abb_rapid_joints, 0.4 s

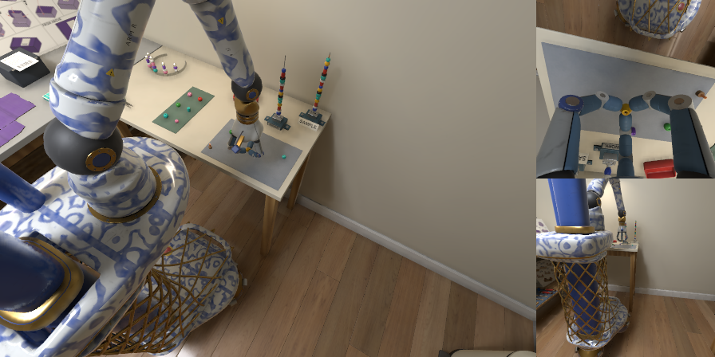R joints 14 34 -9 129 17 18 -109, 386 -133 832, 1 0 -100, 32 95 0, 12, tips 0 -14 132, 12 7 131, -12 7 131. Torso joints 559. Base. Camera -58 -402 1479, 50 21 -84, 47 -88 6
MoveAbsJ [14.2,33.8,-9.1,128.6,16.5,18.3,-108.5], vmax, fine, tool0;
g_MoveTo 12.1;
Set_thumb [0.0,-13.7,131.6];
Set_index [12.5,6.7,131.1];
Set_middle [-12.5,7.1,131.3];
Set_torso [559.2];
Set_base [0.0,0.0,0.0];

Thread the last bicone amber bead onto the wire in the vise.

MoveAbsJ [6.1,27.9,-14.6,117.5,11.7,35.8,-99.7], vmax, fine, tool0;
g_MoveTo 0.0;
Set_thumb [0.0,-9.3,129.3];
Set_index [6.1,3.4,127.4];
Set_middle [-6.1,3.6,127.5];
Set_base [0.0,0.2,0.0];
